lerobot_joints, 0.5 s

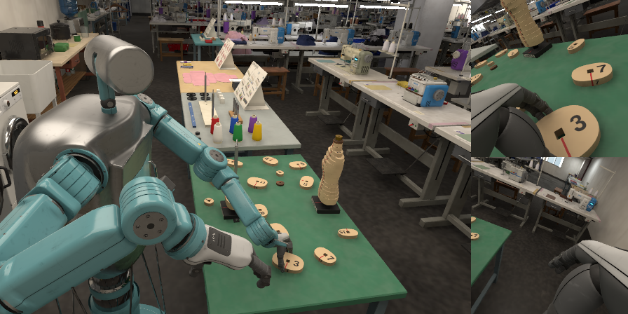R joints 139 94 -103 114 -80 77 -151, 418 -401 423, 0 31 -95, 100 0 0, 96, tips 15 -11 123, 21 103 125, 4 104 125. L joints 67 -8 -95 39 29 -79 142, 601 68 18, 29 -9 -95, -32 -95 -1, 74, tips 15 -2 125, 21 -91 126, 4 -91 125. Torso joints 294. Base. Camera 433 -822 866, -3 89 -46, 100 5 4
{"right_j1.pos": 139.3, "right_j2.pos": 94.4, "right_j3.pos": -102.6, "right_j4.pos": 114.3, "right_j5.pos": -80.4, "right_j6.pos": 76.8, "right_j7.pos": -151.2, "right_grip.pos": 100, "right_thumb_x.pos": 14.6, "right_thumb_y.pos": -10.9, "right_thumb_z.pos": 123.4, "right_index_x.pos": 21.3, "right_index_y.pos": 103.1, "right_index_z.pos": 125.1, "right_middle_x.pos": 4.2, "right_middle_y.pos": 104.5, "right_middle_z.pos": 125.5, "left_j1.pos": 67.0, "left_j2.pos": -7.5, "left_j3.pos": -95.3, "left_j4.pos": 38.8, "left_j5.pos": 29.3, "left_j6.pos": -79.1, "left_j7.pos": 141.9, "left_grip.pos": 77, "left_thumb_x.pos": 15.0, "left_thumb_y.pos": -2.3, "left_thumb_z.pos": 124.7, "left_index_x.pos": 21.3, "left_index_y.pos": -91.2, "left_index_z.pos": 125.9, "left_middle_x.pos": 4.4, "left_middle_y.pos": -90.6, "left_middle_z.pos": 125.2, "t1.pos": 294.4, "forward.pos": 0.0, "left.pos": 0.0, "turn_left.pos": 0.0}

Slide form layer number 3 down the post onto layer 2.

{"right_j1.pos": 139.3, "right_j2.pos": 94.4, "right_j3.pos": -102.6, "right_j4.pos": 114.3, "right_j5.pos": -80.4, "right_j6.pos": 76.9, "right_j7.pos": -151.2, "right_grip.pos": 100, "right_thumb_x.pos": 14.7, "right_thumb_y.pos": -11.5, "right_thumb_z.pos": 123.7, "right_index_x.pos": 21.3, "right_index_y.pos": 104.6, "right_index_z.pos": 124.9, "right_middle_x.pos": 4.3, "right_middle_y.pos": 104.6, "right_middle_z.pos": 125.5, "left_j1.pos": 69.0, "left_j2.pos": -4.0, "left_j3.pos": -93.9, "left_j4.pos": 47.1, "left_j5.pos": 30.0, "left_j6.pos": -83.9, "left_j7.pos": 142.5, "left_grip.pos": 59, "left_thumb_x.pos": 17.0, "left_thumb_y.pos": -37.0, "left_thumb_z.pos": 120.7, "left_index_x.pos": 20.0, "left_index_y.pos": -68.8, "left_index_z.pos": 124.8, "left_middle_x.pos": 4.3, "left_middle_y.pos": -76.5, "left_middle_z.pos": 124.0, "t1.pos": 294.4, "forward.pos": 0.0, "left.pos": 0.0, "turn_left.pos": 0.0}
